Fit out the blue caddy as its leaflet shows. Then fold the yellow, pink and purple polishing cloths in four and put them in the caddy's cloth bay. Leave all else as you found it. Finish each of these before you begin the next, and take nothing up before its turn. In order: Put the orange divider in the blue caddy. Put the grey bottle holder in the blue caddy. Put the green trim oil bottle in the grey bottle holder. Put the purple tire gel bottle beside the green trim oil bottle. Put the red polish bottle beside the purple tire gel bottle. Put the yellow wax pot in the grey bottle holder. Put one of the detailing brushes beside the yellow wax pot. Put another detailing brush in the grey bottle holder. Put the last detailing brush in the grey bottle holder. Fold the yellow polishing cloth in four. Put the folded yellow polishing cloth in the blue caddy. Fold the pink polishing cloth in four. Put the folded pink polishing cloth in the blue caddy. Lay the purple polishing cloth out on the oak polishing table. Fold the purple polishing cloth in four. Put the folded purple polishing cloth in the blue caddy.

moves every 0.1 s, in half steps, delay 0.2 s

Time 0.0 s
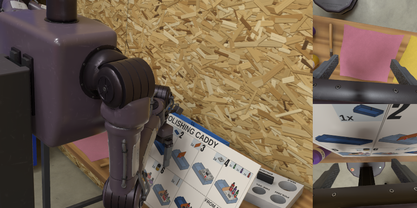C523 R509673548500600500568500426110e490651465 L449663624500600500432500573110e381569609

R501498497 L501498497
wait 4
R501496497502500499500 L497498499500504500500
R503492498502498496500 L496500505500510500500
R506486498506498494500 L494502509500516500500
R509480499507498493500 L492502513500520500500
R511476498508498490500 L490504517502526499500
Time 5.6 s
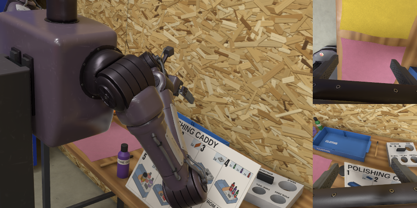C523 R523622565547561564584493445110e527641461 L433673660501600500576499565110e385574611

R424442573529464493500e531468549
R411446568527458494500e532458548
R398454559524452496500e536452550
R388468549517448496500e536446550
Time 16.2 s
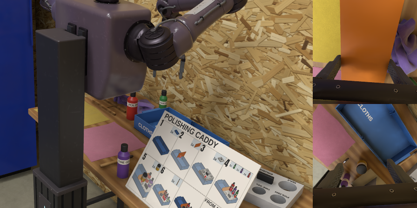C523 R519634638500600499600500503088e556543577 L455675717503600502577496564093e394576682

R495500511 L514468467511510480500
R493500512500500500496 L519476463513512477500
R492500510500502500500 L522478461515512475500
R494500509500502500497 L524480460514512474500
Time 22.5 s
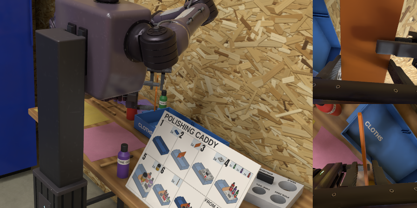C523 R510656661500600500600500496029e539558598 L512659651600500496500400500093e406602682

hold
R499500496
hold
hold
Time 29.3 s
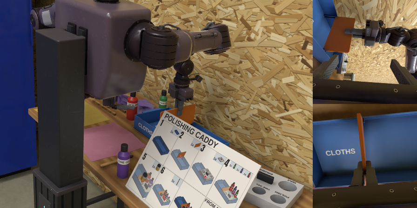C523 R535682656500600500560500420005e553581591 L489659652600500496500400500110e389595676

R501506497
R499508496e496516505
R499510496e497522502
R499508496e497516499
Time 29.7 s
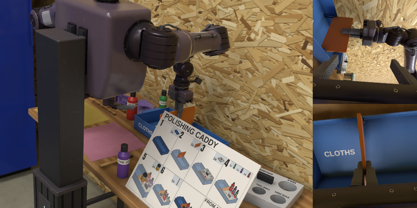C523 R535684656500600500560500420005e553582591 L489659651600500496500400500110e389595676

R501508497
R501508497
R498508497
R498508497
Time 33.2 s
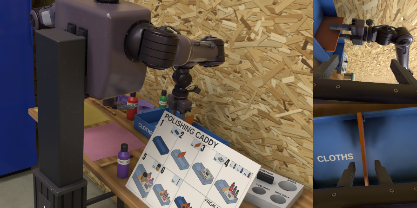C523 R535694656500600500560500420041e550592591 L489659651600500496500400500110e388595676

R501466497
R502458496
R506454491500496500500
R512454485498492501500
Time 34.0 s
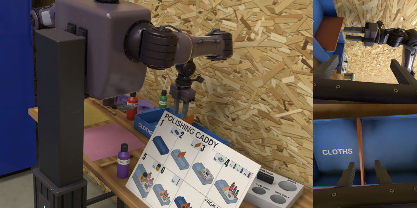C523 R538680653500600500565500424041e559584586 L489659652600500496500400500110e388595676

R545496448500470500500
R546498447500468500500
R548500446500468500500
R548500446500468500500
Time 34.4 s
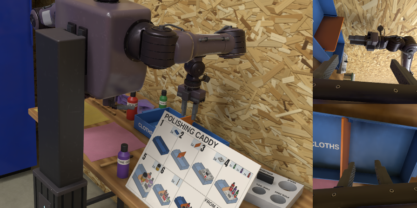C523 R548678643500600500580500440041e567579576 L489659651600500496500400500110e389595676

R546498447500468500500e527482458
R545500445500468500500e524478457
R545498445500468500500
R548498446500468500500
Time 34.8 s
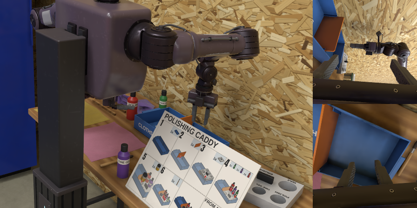C523 R558678631500600500593500462041e574575565 L489660651600500496500400500110e388595676

R548500446500470500500
R547500444500470500500
R546498447500468500500
R546500447500468500500e509486460
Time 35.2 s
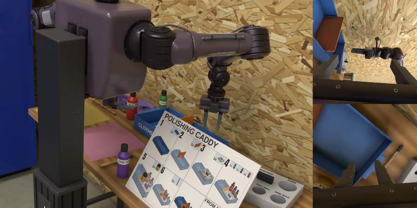C523 R569678620500600500599500485041e578572554 L489659651600500496500400500110e389595676

R546500447500468500500e508484458
R548498446500468500500e506486459
R548498446500468500500e505494458
R546500447500468500500e506506455
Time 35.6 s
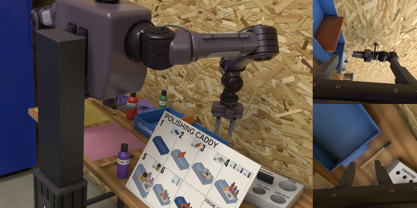C523 R579678608500600500599500510041e580569544 L489659651600500496500400500110e388595676

R546500447500468500500e504508456
R548500446500468500500e502508460
R545500445499468498500e501510458
R546498447499468498500e500506457
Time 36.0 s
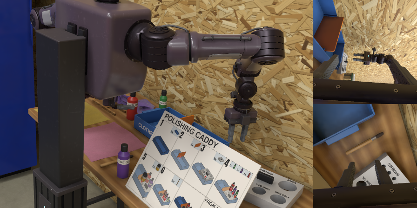C523 R590679597499600500594501535041e581570533 L489659651600500496500400500110e389595676

R546498447500468500500e498510458
R546500447500468500500
R546500447500468500500
R546500450502468499500e496512469
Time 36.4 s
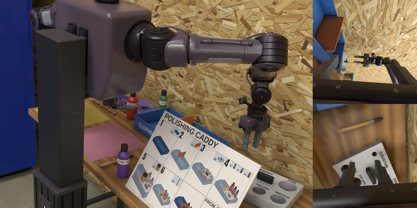C523 R601679585500600500582500557041e580572523 L489660651600500496500400499110e388595676

R539506454500472500500
R532514459500476500500
R526522470499482498500
R517528479499486498500
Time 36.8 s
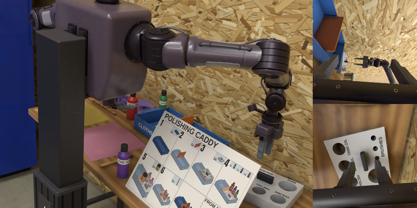C523 R610680575499600500568500574041e579574517 L489659651600500496500400499110e388595676

R509530489
R501530494500498500500
R499526498e501524509
R499518498
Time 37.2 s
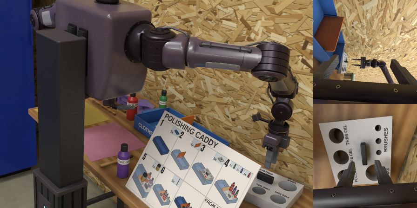C523 R614686571500600500561500579041e580576519 L489659651600500496500400500110e388595676

R498508497
R497500499502500499500
hold
hold
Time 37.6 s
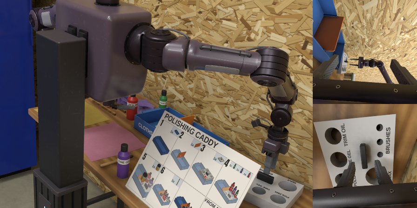C523 R614690570500600500561501579041e580579519 L489659651600500496500400500110e388595676

hold
hold
R500498500
R498498501
hold
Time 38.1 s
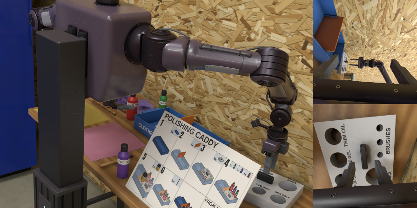C523 R614690571500600500561500579041e579579519 L489659651600500496500400500110e388595676

hold
hold
R499504498
R499510498500500500497
R496516498
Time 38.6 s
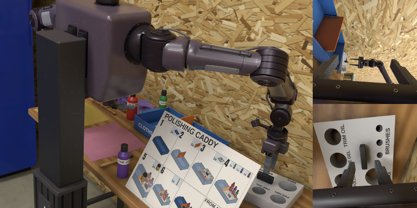C523 R614690571500600500561500579041e580579519 L489659651600500496500400500110e388595676

R496520498
R496524498
R496528498
R496526498
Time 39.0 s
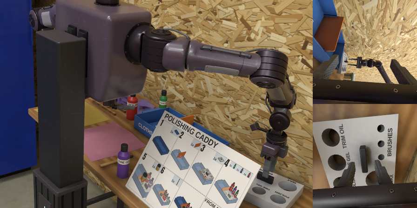C523 R613695571500600500561500579038e580581521 L489659651600500496500400500110e388595676

R497522499
R497516499
R496510498
hold
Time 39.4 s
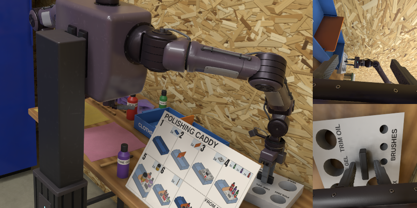C523 R613700571500600500561500579038e580584522 L489659651600500496500400500110e388595676

hold
hold
R499498498500500500462
hold
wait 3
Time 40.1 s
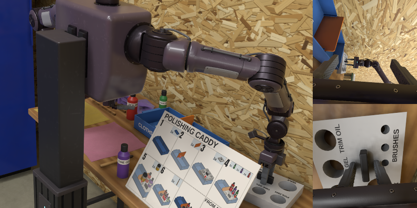C523 R613701570500600500561500579038e580584523 L489659651600500496500400500110e388595676

hold
hold
hold
hold
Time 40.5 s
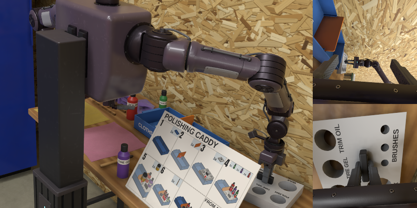C523 R613701570500600500561500579014e580584522 L489659651600500496500400500110e388595676

hold
R497494499
R497488499
R497480499
R495474496500498500500
R489466495500494500500
R483460497500490500500
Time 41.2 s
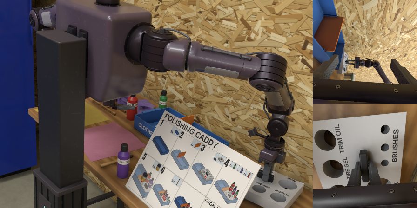C523 R613699570500600500561500580014e580583521 L489659651600500496500400500110e388595676

R474456498500486500500
R467454498500482500500
R461454500500476500500
R455454501500470500500
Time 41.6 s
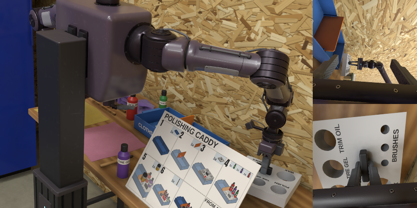C523 R608689570500600500551500586014e579578515 L489659651600500496500400499110e388595676

R456458503500468500500
R461466507500468500500
R466476511500468500500
R468482514500468500500
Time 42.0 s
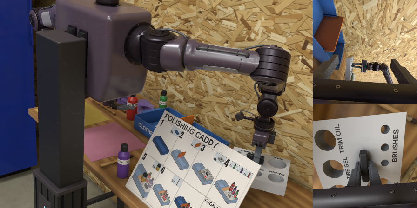C523 R599681571500600500529500596014e577575510 L489659651600500496500400499110e388595676

R471490515500468500500
R474494518500468500500
R475496520500470500500
R477496520500470500500
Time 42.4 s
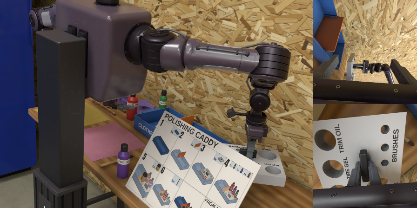C523 R593679574500600500505500600014e577574511 L489659651600500496500400500110e388595676

R476496518500468500500
R476496518500468500500
R476496518500468500500
R476496518500468500500
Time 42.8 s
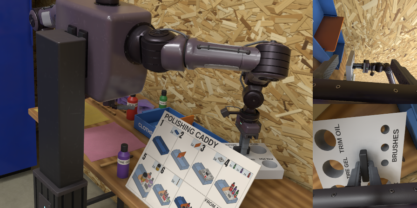C523 R588678579500600500480500598014e578574515 L489659651600500496500400500110e388595676

R476496518500468500500
R476496518500470500500
R476498518500470500500
R475498517500468500500
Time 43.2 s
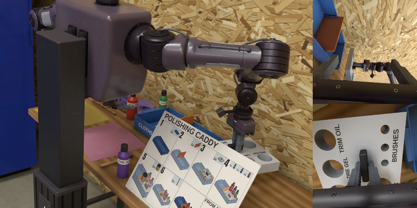C523 R583678584500600500457500590014e579573519 L489659651600500496500400500110e388595676

R475496517500468500500
R476496518500468500500
R476496518500468500500
R476496518500470500500
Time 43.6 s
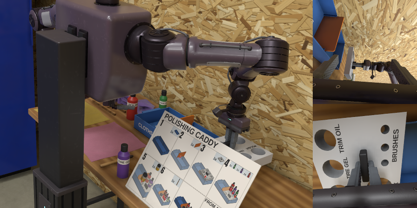C523 R578678588500600500436500576014e580573524 L489659651600500496500400500110e388595676

R477496520500470500500
R477498520500468500500e502492528
R479498522500468500500e501490533
R480496523500468500500e500490536
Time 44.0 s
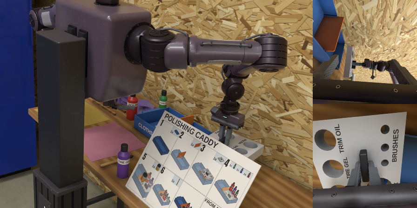C523 R573678593500600500419500558014e580572529 L489659651600500496500400500110e388595676

R481496525500468500500
R480498523502468499500
R481498525502470499500
R481498525500470500500
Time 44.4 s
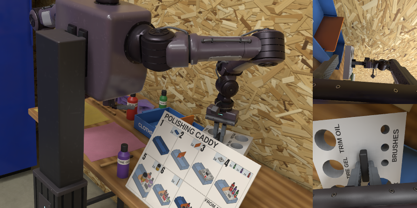C523 R569678599500600500407500536014e580570536 L489660651600500496500400500110e388595676

R481498525500468500500
R480496523500468500500
R480496523500468500500
R481498525500468500500
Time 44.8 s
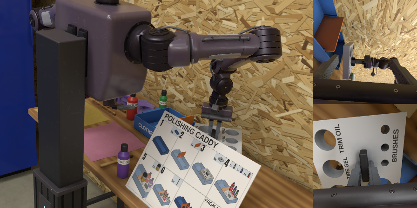C523 R565678605500600500401500513014e580570544 L489659651600500496500400500110e388595676

R481498525502470499500
R481498525502470499500
R480496523500468500500
R481496522500468500500
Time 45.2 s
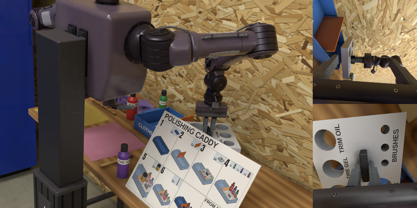C523 R561679611500600500401500488014e578569551 L489659651600500496500400500110e388595676

R482498524500468500500e488492535
R481498525501468502500e486492536
R480496523500468500500
R481496522502470499500
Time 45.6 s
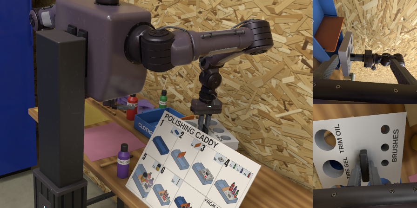C523 R557679616500600500406500466014e576568556 L489660651600500496500400500110e388595676

R482500524502474499500
R485502525500478500500
R485504525500484500500
R486504526500488500500
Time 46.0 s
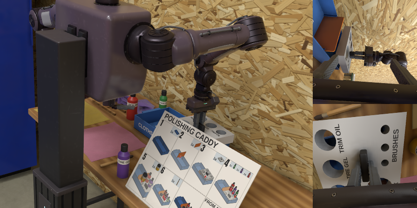C523 R553679622500600500416500446014e574567563 L489659651600500496500400500110e388595676

R490506524
R492510517
R495510511503500501500
R497508507
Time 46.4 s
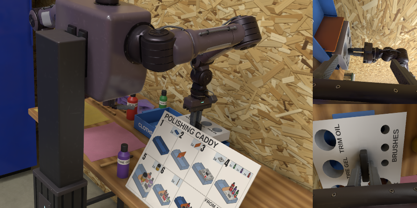C523 R550681629500600499420500440014e570569571 L489660652600500496500400500110e388595676

R498506501
R501504497
R501502497
hold
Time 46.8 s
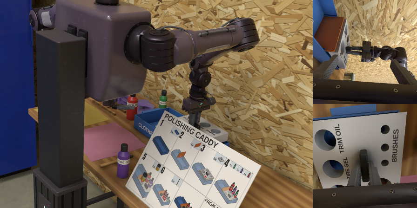C523 R550684630500600500420500440014e570571572 L489659651600500496500400500110e388595676

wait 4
R499496496
hold
hold
hold
R502498496499500498500
hold
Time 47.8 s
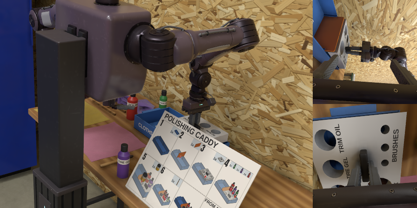C523 R550684630500600500420500440014e570571572 L489659651600500496500400500110e388595676

R501500494
R503502493
R501504494
R499504496
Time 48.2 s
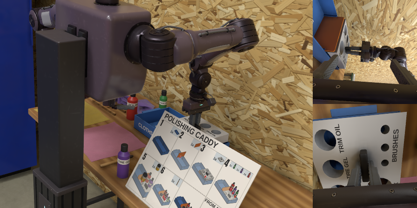C523 R550684629500600500420500440014e570571572 L489659652600500496500400500110e388595676

R499506496
R501508497
R501508497
R501508497
